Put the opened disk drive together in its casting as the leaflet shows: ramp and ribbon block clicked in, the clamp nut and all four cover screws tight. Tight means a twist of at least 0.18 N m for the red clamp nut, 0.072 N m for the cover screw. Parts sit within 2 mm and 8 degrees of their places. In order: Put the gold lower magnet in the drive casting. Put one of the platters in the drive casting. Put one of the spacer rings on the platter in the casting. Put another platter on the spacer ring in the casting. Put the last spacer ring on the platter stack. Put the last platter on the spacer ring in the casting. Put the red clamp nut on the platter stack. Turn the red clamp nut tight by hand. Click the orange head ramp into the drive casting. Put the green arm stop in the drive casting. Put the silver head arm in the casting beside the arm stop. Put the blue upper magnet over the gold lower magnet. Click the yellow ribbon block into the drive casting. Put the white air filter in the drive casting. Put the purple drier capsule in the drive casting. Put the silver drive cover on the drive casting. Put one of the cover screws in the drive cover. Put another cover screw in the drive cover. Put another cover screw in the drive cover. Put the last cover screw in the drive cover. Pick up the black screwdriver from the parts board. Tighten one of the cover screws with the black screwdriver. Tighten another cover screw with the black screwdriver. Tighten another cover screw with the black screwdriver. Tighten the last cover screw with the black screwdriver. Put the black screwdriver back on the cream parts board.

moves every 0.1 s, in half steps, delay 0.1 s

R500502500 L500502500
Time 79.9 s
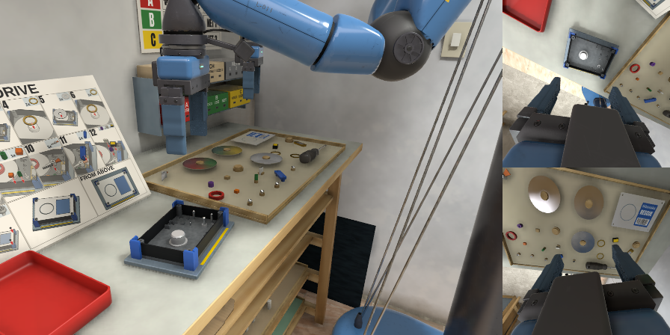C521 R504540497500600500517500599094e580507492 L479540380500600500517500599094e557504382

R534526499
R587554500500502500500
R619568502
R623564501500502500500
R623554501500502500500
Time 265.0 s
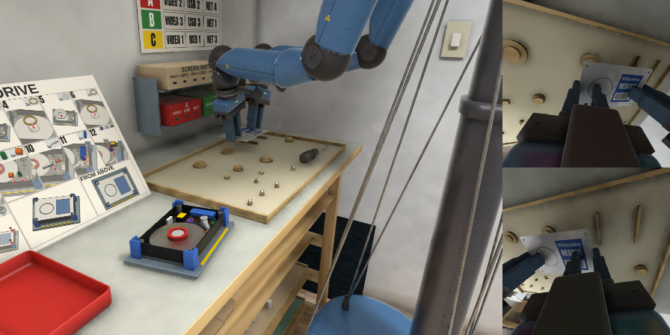C521 R506573525488597479547524585026e589511512 L492573499512597522547475585026e541510430

B500502502
B501504504
B501506506
B501507508
B500508509
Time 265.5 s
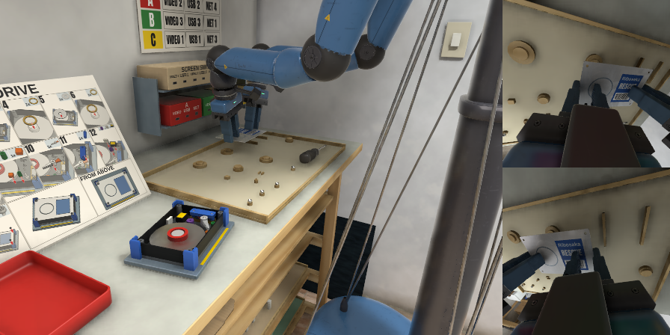C521 R504573522489597479545524586026e587511510 L490573496511597522545476586026e541510428

B500509509
B501510510
B501510511
B501510511
B501509510
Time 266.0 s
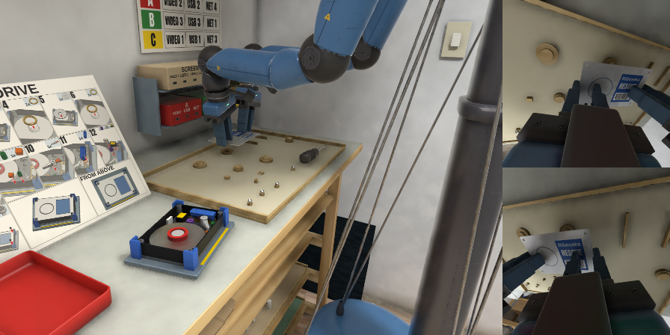C521 R498573514489597478542524587026e582511505 L485573487510597522542475587026e539510421

B501509510
B500509509
B500508508
B501506507
B501504505
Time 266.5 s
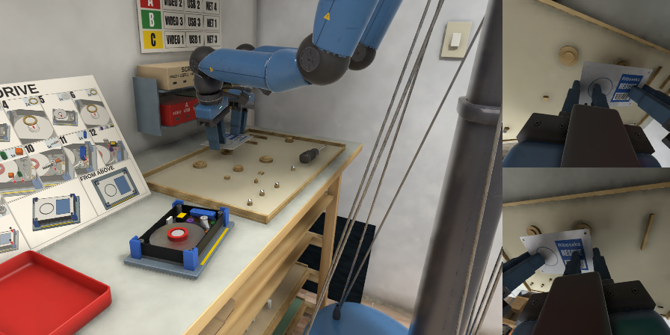C521 R493573506490597478539524589026e577511500 L481573479510597523539475589026e537510415

B500503503
hold
B501501502
B501502503
B500505505
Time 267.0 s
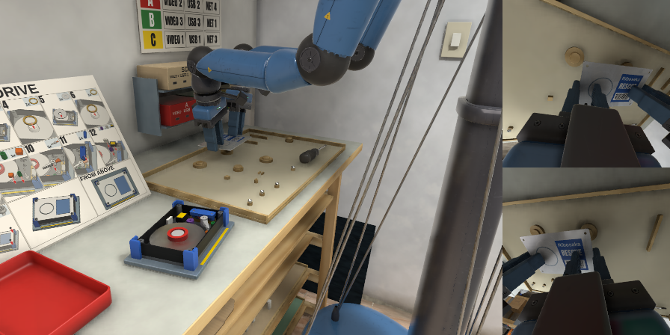C521 R492573504490597478538524589026e575511499 L480573476509597523538476589026e536510413

B500507507
B501508509
B501509509
B501510510
B501509510
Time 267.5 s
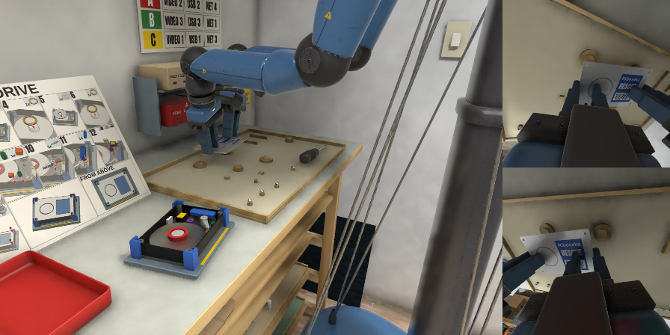C521 R488573497491597478535524590026e572511495 L477573469509597523535475590026e535510408

B500508510
B500508508
B500507507
B500505505
hold
